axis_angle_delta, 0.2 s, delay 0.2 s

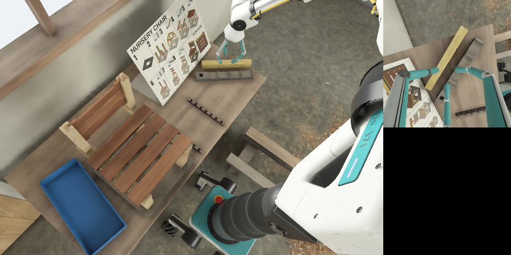R 443 -527 57, -1 0 -100, -69 72 0, 49, tips 0 -31 199, 27 16 199, -27 15 199. Base. Camera 176 205 966, 18 -36 -92, -79 -60 8

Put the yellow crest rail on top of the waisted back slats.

position: -0.4 -2.6 -3.2; rotation: -0.14 -0.07 -0.99 1.2; gripper: 4.9; index: 0.0 0.0 0.0; middle: 0.0 0.0 0.0
base: 0.0 0.0 0.0
